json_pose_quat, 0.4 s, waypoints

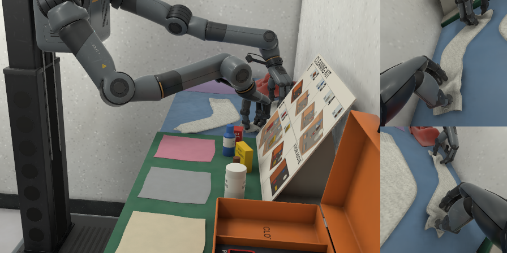R 643 -70 817, 1 1 -100, 72 69 2, 29, tips 17 21 124, 25 66 125, 6 67 124, -13 40 67. L 738 172 817, 1 -1 -100, -54 84 -2, 34, tips 16 -18 123, 25 -68 125, 6 -68 124, -13 -40 67. Base. Camera 563 -1479 1336, -8 93 -36, 99 10 3
{"right": {"position": [0.643, -0.070, 0.817], "rotation": [0.004, 0.394, 0.919, 0.007], "gripper": 0.029, "thumb": [0.017, 0.021, 0.124], "index": [0.025, 0.066, 0.125], "middle": [0.006, 0.067, 0.124], "ring": [-0.013, 0.040, 0.067]}, "left": {"position": [0.738, 0.172, 0.817], "rotation": [0.003, -0.284, 0.959, -0.007], "gripper": 0.034, "thumb": [0.016, -0.018, 0.123], "index": [0.025, -0.068, 0.125], "middle": [0.006, -0.068, 0.124], "ring": [-0.013, -0.040, 0.067]}, "base": [0.000, 0.000, 0.000]}

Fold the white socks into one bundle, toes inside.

{"right": {"position": [0.647, -0.067, 0.812], "rotation": [0.001, 0.394, 0.919, 0.005], "gripper": 0.013, "thumb": [0.017, 0.029, 0.124], "index": [0.024, 0.056, 0.125], "middle": [0.006, 0.059, 0.125]}, "left": {"position": [0.738, 0.168, 0.811], "rotation": [0.000, -0.285, 0.959, -0.007], "gripper": 0.021, "thumb": [0.017, -0.024, 0.123], "index": [0.025, -0.061, 0.125], "middle": [0.006, -0.062, 0.124]}}
